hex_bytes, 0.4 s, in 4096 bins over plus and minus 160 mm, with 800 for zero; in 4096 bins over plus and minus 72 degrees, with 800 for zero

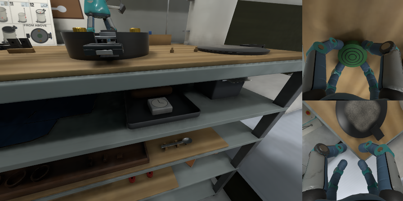R 267 -121 259, -1 98 21, 94 -6 34, 33, tips 0 -23 123, 23 0 123, 0 23 123, -24 0 123. L -183 24 471, -1 100 -1, 97 0 -26, 47, tips 0 30 123, 30 0 123, 0 -30 123, -30 0 123. Base. Head 0 32. Camera 50, 0 52 85, 100 0 0

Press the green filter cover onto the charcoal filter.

800800800800800800BCA8008008008008008008008008008008008007FF8007C8800800800C178007E67F37D18007F58008277ED82F8007F5800800800800800
